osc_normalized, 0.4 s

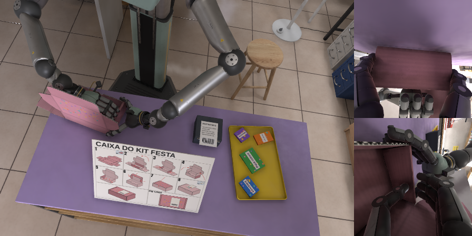R 526 137 902, -4 88 -47, -3 47 88, 17, tips 0 -18 144, 23 17 147, 0 16 147, -23 17 146. L 515 145 863, 9 -83 -55, 99 11 0, 126, tips 0 86 138, 23 -80 142, 0 -83 140, -23 -87 137. Base. Camera 906 506 1899, -44 -10 -89, -41 91 10

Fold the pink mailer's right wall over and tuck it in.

[-0.014, -0.186, 0.088, 0.000, 0.000, 0.000, 0.73, 0.000, 0.000, 0.000, 0.000, 0.000, 0.000, 0.000, 0.000, 0.000, 0.000, 0.000, 0.000, 0.000, 0.000, 0.000, 0.000, 0.000, 0.000, -1.00, 0.000, 0.000, 0.000, 0.000, 0.000, 0.000, 0.000, 0.000, 0.000, 0.000, 0.000, 0.000, 0.000, 0.000, 0.000]
